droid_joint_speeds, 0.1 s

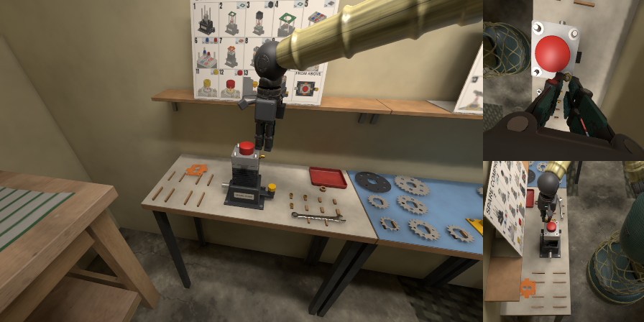R joints 149 24 45 107 -41 -69 159, 650 -60 222, 1 1 -100, 95 -30 0, 13. Torso joints 443. Camera 139 1 509, 82 2 -57, 2 -100 0

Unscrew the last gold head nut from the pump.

[-0.37, 0.17, 0.42, -0.11, -0.33, -0.30, -1.69, 1.00, 0.017]
